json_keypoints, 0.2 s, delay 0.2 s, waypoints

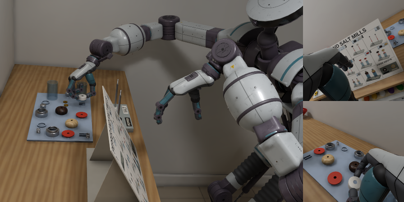R 786 -330 58, -7 37 -93, 98 19 0, 17, tips 24 32 133, 26 83 136, 9 54 85. L 563 211 251, 0 0 -100, -100 0 0, 119, tips 22 14 152, 30 -130 154, 6 -130 154. Base. Camera 1065 1231 809, -33 -85 -42, -94 30 13
{"right": {"points": [794.2, -374.2, 169.2, 768.0, -333.8, 57.8, 804.0, -326.8, 57.8], "thumb": [24.4, 31.5, 133.2], "index": [25.8, 83.2, 135.6], "middle": [8.5, 54.0, 84.8]}, "left": {"points": [563.5, 210.6, 371.3, 493.9, 210.6, 251.4, 632.9, 210.6, 251.3], "thumb": [21.5, 13.6, 151.9], "index": [29.9, -129.6, 153.6], "middle": [5.8, -130.1, 154.5]}, "base": [0.0, 0.0, 0.000]}

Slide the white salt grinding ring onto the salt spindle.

{"right": {"points": [766.4, -371.2, 217.2, 747.3, -329.3, 105.8, 769.1, -325.3, 105.8], "thumb": [24.8, 36.0, 131.6], "index": [26.6, 77.6, 133.8], "middle": [8.5, 54.0, 82.0]}, "left": {"points": [562.9, 210.7, 371.5, 493.3, 210.7, 251.6, 632.3, 210.7, 251.5]}, "base": [0.6, 0.1, 0.000]}
